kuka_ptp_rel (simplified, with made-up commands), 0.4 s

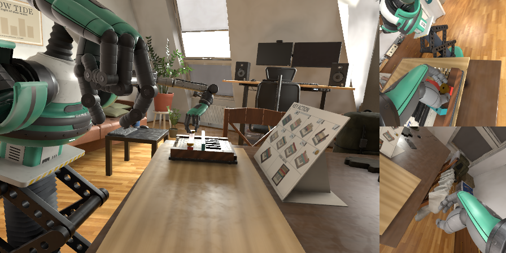R joints 145 97 -92 123 -90 91 -154, 420 -383 303, 1 0 -100, 100 -1 1, 22, tips 15 28 124, 24 65 125, 6 65 125, -10 40 66, -22 39 59. L joints 121 74 -118 61 122 -113 -142, 409 536 91, 0 0 -100, 65 76 0, 26, tips 15 -26 124, 24 -66 126, 6 -67 125, -11 -43 56, -22 -42 51. Torso joints 160. Base. Camera 545 -659 352, -12 97 -20, 99 14 5

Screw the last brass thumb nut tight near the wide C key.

L: PTP_REL {A1 0.47, A2 14.06, A3 6.21, A4 9.99, A5 4.53, A6 17.06, A7 36.92}
L: GRIP(29.3)
L: SET_index({index_x 0.0, index_y -1.1, index_z 0.0})
L: SET_middle({middle_x 0.0, middle_y -1.6, middle_z 0.0})
